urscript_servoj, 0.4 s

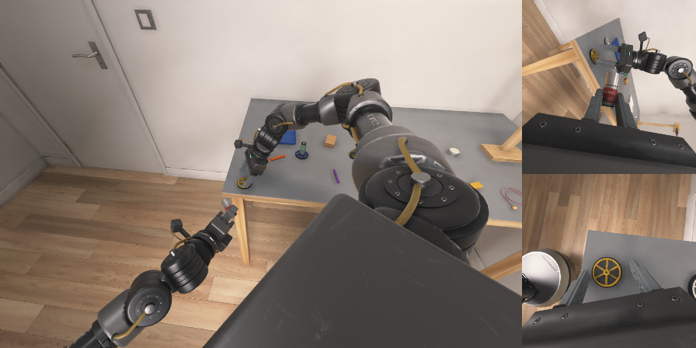R joints 73 63 -101 81 -39 12 -126, 550 -448 34, 28 38 -88, 82 -57 2, 72. L joints 46 0 -90 97 -1 -37 -68, 409 -262 133, 35 -87 -35, -33 -46 83, 23. Torso joints 778. Camera 105 -59 674, 46 -51 -73, -74 -68 0
servoj([1.2722, 1.0925, -1.7708, 1.4150, -0.6822, 0.2107, -2.1949]) # right
rq_move(89) # right
servoj([0.8078, 0.0039, -1.5687, 1.7004, -0.0187, -0.6388, -1.1801]) # left
rq_move(201) # left
set_torso([0.778])

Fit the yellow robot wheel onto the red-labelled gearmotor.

servoj([1.3204, 1.0008, -1.8593, 1.2063, -0.7541, 0.5010, -2.5283]) # right
servoj([0.8078, 0.0043, -1.5689, 1.7012, -0.0176, -0.6383, -1.1811]) # left
rq_move(255) # left
